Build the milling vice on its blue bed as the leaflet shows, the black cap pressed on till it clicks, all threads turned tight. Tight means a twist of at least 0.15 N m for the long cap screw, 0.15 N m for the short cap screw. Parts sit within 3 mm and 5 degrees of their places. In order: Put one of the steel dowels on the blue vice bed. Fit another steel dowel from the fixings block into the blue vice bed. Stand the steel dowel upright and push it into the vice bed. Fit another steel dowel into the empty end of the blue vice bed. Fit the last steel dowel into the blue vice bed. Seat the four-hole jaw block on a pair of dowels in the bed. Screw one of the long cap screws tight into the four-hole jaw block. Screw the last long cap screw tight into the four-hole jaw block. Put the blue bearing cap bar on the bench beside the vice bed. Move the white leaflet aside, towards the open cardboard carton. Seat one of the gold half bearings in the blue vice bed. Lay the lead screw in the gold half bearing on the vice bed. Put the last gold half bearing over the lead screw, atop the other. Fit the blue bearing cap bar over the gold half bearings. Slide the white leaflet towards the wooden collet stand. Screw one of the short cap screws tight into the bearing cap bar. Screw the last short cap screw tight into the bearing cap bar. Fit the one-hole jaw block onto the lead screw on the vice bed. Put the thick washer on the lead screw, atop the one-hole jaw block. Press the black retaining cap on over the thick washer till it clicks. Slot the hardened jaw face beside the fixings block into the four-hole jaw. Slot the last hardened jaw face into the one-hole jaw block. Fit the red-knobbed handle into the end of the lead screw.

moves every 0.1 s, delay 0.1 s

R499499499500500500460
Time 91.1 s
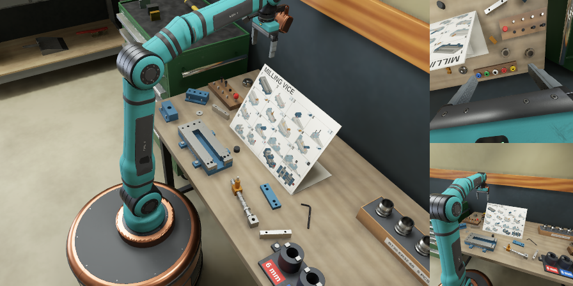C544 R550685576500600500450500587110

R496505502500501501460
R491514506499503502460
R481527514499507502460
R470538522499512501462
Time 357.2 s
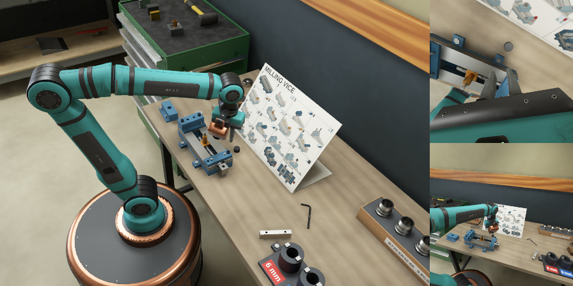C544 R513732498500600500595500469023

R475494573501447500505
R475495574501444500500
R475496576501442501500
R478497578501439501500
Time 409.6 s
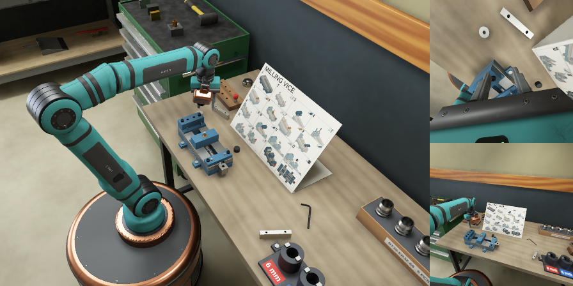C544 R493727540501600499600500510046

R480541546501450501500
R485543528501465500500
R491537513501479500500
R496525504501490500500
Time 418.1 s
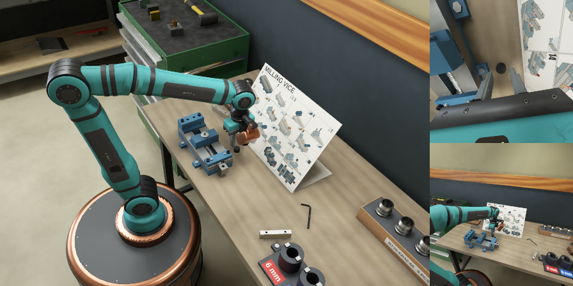C544 R524744502500600500587500550036

R499506499
R499512498
R499516498
R499515499
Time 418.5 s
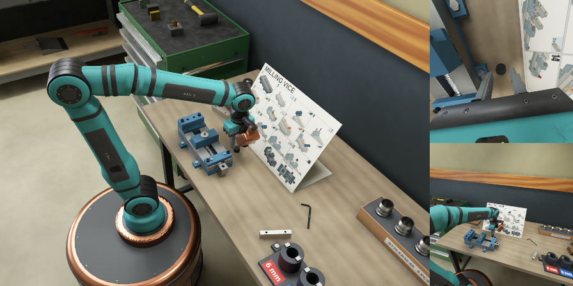C544 R524747501500600500587500550036

R499513499
R499512499
R499509499
R499506500
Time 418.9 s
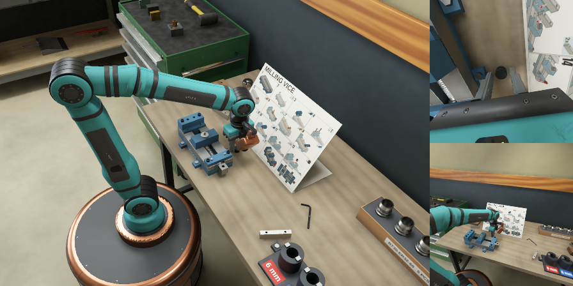C544 R524752501500600500587500550036

R499503500
hold
hold
R499499500500500500465
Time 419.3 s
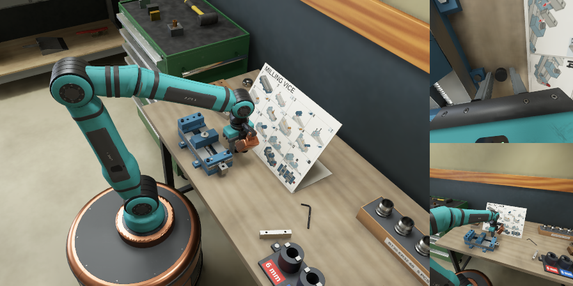C544 R524753501500600500587500550036

hold
hold
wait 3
R499489500
R499477500
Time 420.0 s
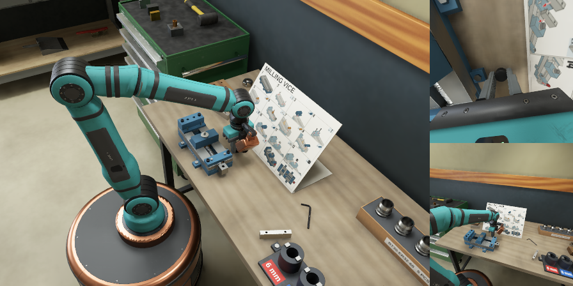C544 R524753501500600500587500550024

R497459500
R492446499
R481437499
R467436499
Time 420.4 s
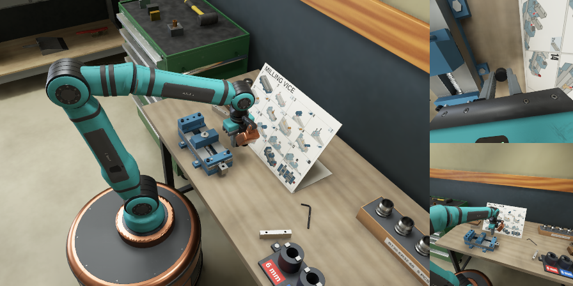C544 R524743501500600500587500550024

R451445500
R439459500
R436476500
R440491499
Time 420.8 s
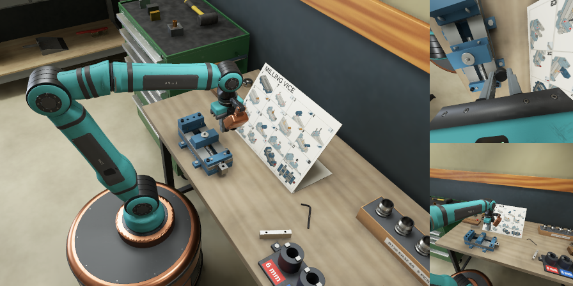C544 R510724501500600500587500550024

R456504499
R472512499
R487512500
hold
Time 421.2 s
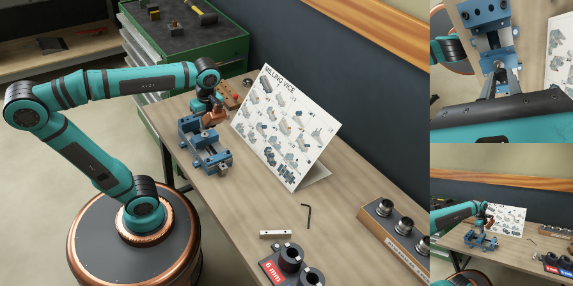C544 R494723501500600500587500550024

hold
hold
hold
R500504499
R500509499
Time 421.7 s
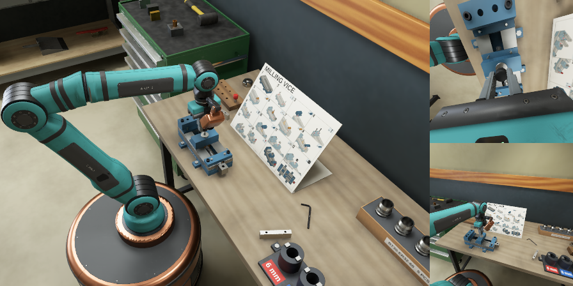C544 R493725501500600500587500550024

R500511499
R500510500
R500506500
hold
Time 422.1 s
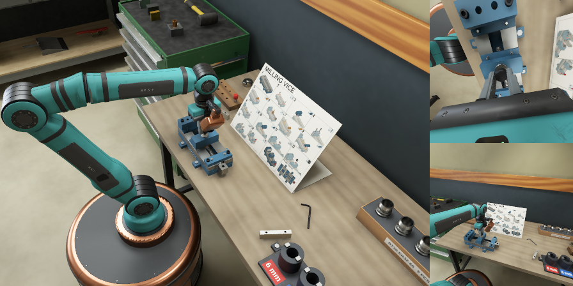C544 R493728501500600500587500550024

R499501500
hold
hold
R499502500
R499504500
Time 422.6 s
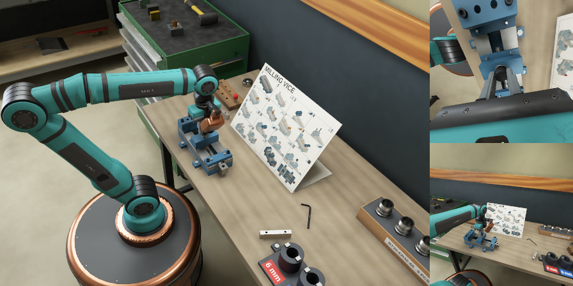C544 R493729501500600500587500550024

R499508500
R500511500
R500513500
R500513500
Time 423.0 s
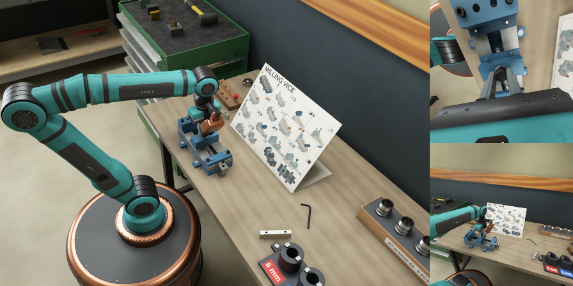C544 R493731501500600500587500550024

hold
hold
hold
hold
